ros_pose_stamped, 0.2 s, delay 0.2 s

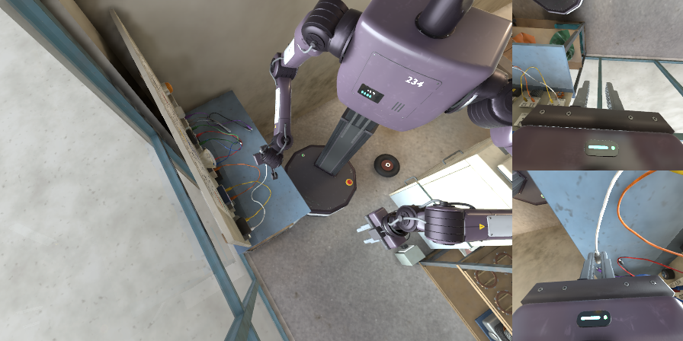R 279 -296 70, -26 -41 -88, 84 -55 1, 11. L 407 198 284, 26 -14 -96, 48 88 0, 30. Base. Camera 632 -44 1125, -24 -21 -95, -56 83 -4
right_pose: {position: {x: 0.2787, y: -0.2960, z: 0.0702}, orientation: {x: 0.853, y: 0.459, z: -0.218, w: 0.121}}
right_gripper: {position: 0.0111}
left_pose: {position: {x: 0.4066, y: 0.1979, z: 0.2837}, orientation: {x: 0.245, y: 0.958, z: -0.037, w: 0.143}}
left_gripper: {position: 0.0298}
base: {forward: 0.0000, left: 0.0000, turn_left: 0.000}

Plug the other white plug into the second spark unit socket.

right_pose: {position: {x: 0.3111, y: -0.2970, z: 0.1078}, orientation: {x: 0.716, y: 0.655, z: -0.177, w: 0.165}}
right_gripper: {position: 0.0000}
base: {forward: 0.0001, left: 0.0000, turn_left: 0.000}
